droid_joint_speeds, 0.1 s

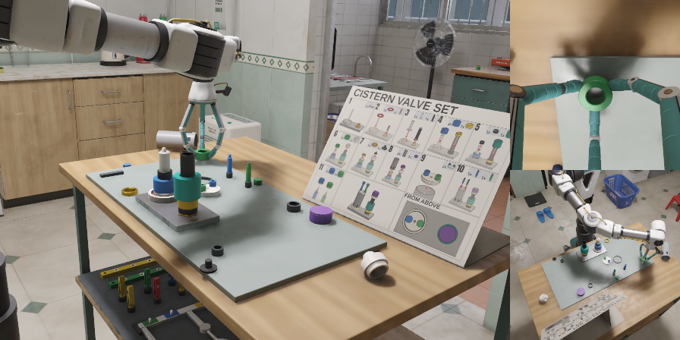R joints 80 6 -81 51 -104 88 -8, 644 61 842, 0 1 -100, -61 -79 0, 38, tips 0 -25 198, 22 13 199, -22 12 199. Torso joints 344. Base. Camera -203 -1025 1240, 66 68 -31, 72 -69 3

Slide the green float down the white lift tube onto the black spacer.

[0.15, 0.45, 0.07, 0.85, 0.15, 0.29, 0.38, 0.87, 0.000, 0.000, 0.000, 0.008, -0.011, -0.007, 0.000, 0.000, 0.000, 0.000, 0.000, 0.000, 0.00]
